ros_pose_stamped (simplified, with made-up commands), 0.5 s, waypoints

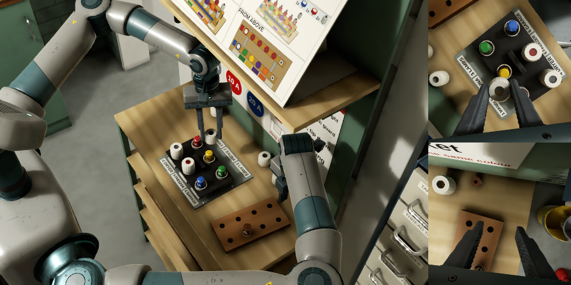R 627 -245 91, 9 0 -100, -5 -100 0, 56. L 586 61 126, -4 -14 -99, -85 52 -4, 37. Base. Camera 54 -696 1202, 37 52 -77, 81 -59 -1
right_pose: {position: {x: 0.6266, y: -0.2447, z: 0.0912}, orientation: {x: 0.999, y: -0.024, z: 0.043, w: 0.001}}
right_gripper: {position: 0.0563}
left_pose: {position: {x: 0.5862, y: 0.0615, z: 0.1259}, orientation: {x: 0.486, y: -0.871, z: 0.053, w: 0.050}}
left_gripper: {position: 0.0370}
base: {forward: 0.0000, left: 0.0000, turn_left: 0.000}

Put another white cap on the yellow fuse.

right_pose: {position: {x: 0.6266, y: -0.2437, z: 0.0918}, orientation: {x: 0.999, y: -0.024, z: 0.043, w: 0.001}}
left_pose: {position: {x: 0.5682, y: 0.0495, z: 0.1250}, orientation: {x: 0.588, y: -0.805, z: 0.046, w: 0.063}}
left_gripper: {position: 0.0273}
base: {forward: -0.0002, left: -0.0003, turn_left: 0.000}
